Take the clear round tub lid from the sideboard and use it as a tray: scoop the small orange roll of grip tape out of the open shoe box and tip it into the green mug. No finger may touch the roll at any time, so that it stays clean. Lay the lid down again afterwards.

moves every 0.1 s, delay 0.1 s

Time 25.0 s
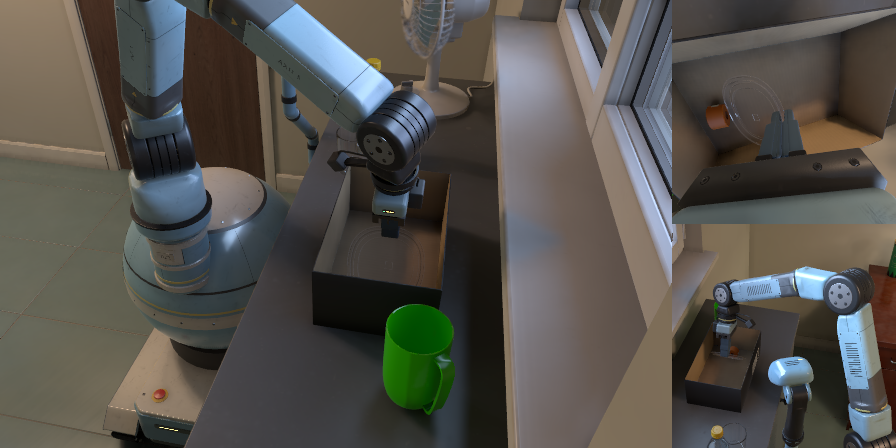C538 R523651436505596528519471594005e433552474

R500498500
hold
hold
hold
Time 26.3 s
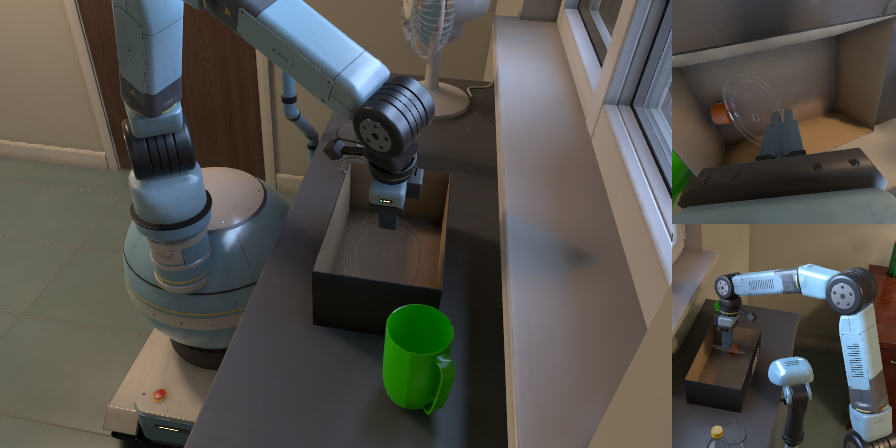C538 R522645434506596528520471594005e431550475

R498496493
R499496493
R499497493
R499497494
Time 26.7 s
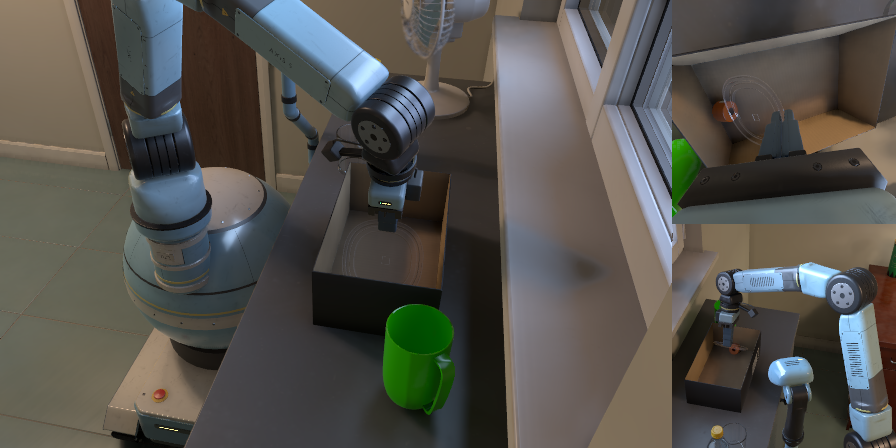C538 R521643431505596528520471594005e431551474

R499498498
R502500511497500500500
R505504524494500501500
R507512530491500502500
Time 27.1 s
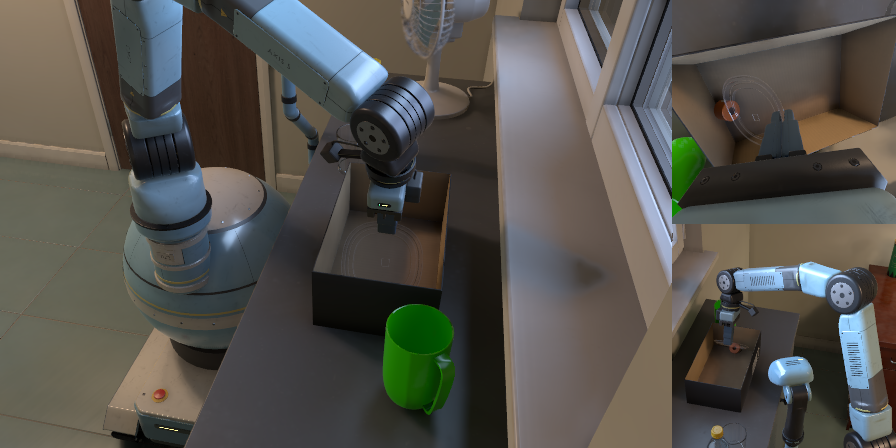C538 R521644433506596526520474594005e431550477

R506521528489500502500
R505526523489500502500
R503525517491500502500
R501516509495500501500
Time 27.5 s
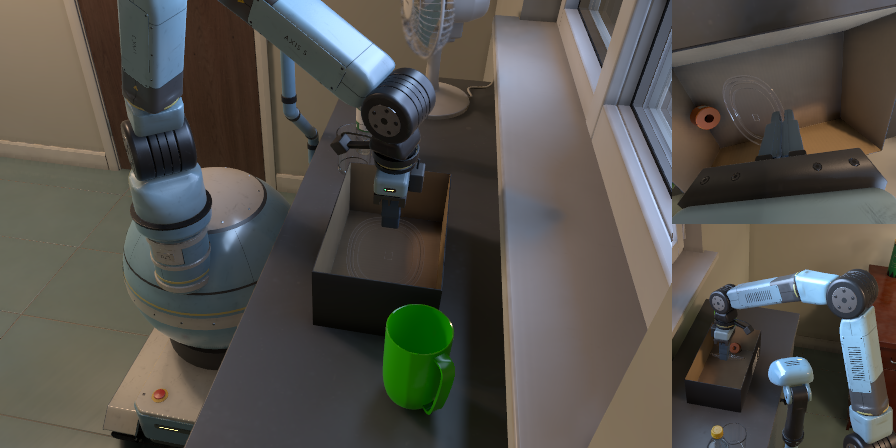C538 R524653443502599511520489597005e433548484

hold
hold
R501499500
hold
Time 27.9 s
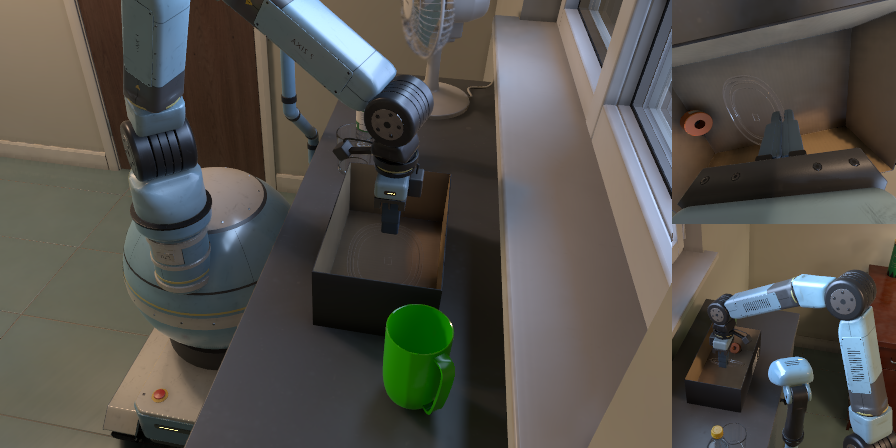C538 R524656445502600508520491598005e434548484

R499501497498499501500
R496504492494499502500
R495509482489500502500
R493512471485500503500
